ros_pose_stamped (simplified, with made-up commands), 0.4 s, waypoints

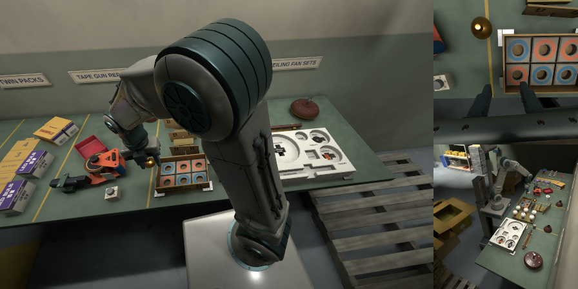R 361 301 147, 0 0 -100, -2 -100 0, 45. Base. Camera -3 134 668, 60 -13 -79, -22 -98 0
pose: {position: {x: 0.3613, y: 0.3008, z: 0.1467}, orientation: {x: 1.000, y: -0.009, z: -0.002, w: 0.002}}
gripper: {position: 0.0454}
base: {forward: 0.0000, left: 0.0000, turn_left: 0.000}

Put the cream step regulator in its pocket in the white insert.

pose: {position: {x: 0.3417, y: 0.4518, z: 0.1382}, orientation: {x: 1.000, y: -0.001, z: -0.001, w: 0.000}}
